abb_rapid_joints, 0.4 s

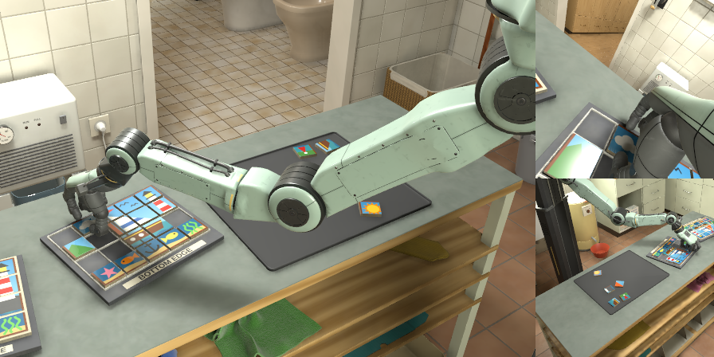R joints -11 41 56 -10 -61 28, 837 135 18, 2 12 -99, 97 -22 0, 26, tips 22 25 130, 22 86 131, 8 54 76, -14 52 67. Torso joints 625. Base. Camera -22 860 891, 41 -71 -57, -85 -52 4
MoveAbsJ [-10.6,41.1,56.3,-10.0,-61.3,27.8], vmax, fine, tool0;
g_MoveTo 25.7;
Set_thumb [22.1,25.4,129.6];
Set_index [22.3,86.2,131.0];
Set_middle [8.3,54.2,75.6];
Set_ring [-13.9,52.1,67.4];
Set_torso [625.4];
Set_base [0.0,0.0,0.0];

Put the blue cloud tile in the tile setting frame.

MoveAbsJ [-10.2,40.9,58.9,-9.5,-63.7,26.9], vmax, fine, tool0;
g_MoveTo 30.0;
Set_thumb [22.2,22.6,129.5];
Set_index [22.2,89.0,130.9];
Set_middle [8.3,52.7,82.6];
Set_ring [-13.9,49.6,73.4];
